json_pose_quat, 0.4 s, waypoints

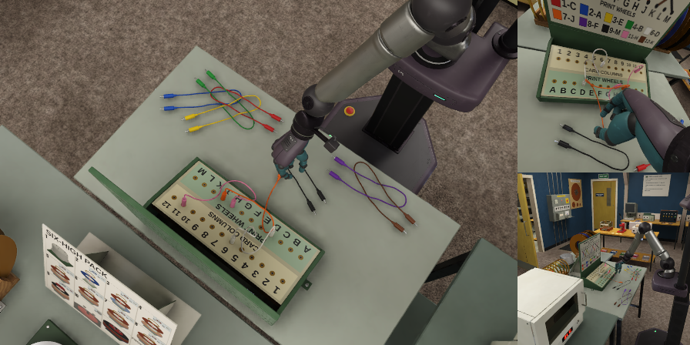R 528 -104 981, 0 30 -95, 90 -41 -13, 11, tips 15 28 125, 15 64 125, 6 44 74, -10 41 66, -22 40 60. Base. Camera 910 75 2192, -25 -20 -95, -61 80 -1
{"arm": {"position": [0.528, -0.104, 0.981], "rotation": [0.129, -0.835, -0.529, -0.082], "gripper": 0.011, "thumb": [0.015, 0.028, 0.125], "index": [0.015, 0.064, 0.125], "middle": [0.006, 0.044, 0.074], "ring": [-0.010, 0.041, 0.066], "little": [-0.022, 0.040, 0.060]}, "base": [0.000, 0.000, 0.000]}

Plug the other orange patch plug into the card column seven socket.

{"arm": {"position": [0.526, -0.115, 0.966], "rotation": [0.146, -0.938, -0.314, -0.028], "index": [0.015, 0.065, 0.126]}}
